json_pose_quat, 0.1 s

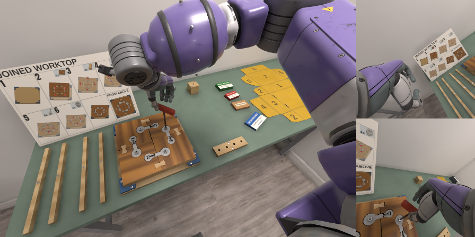R 487 -101 188, 0 0 -100, 72 -70 0, 33, tips 15 23 125, 20 71 126, 4 71 125, -13 71 122. L 397 401 408, 0 0 -100, -100 0 0, 12, tips 18 -28 106, 18 -66 108, 6 -43 74, -10 -40 65. Base. Head -22 49. Camera 140 -29 505, 61 -24 -76, -37 -93 0
{"right": {"position": [0.487, -0.101, 0.188], "rotation": [0.001, 0.921, 0.389, 0.001], "gripper": 0.033, "thumb": [0.015, 0.023, 0.125], "index": [0.020, 0.071, 0.126], "middle": [0.004, 0.071, 0.125], "ring": [-0.013, 0.071, 0.122]}, "left": {"position": [0.397, 0.401, 0.408], "rotation": [0.001, -0.708, 0.706, -0.001], "gripper": 0.012, "thumb": [0.018, -0.028, 0.106], "index": [0.018, -0.066, 0.108], "middle": [0.006, -0.043, 0.074], "ring": [-0.010, -0.040, 0.065]}, "base": [0.000, 0.000, 0.000], "head": [-0.383, 0.857]}

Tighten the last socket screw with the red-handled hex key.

{"right": {"position": [0.483, -0.099, 0.193], "rotation": [-0.001, 0.828, 0.561, 0.000]}, "left": {"thumb": [0.018, -0.027, 0.107], "index": [0.018, -0.065, 0.108]}, "head": [-0.381, 0.857]}
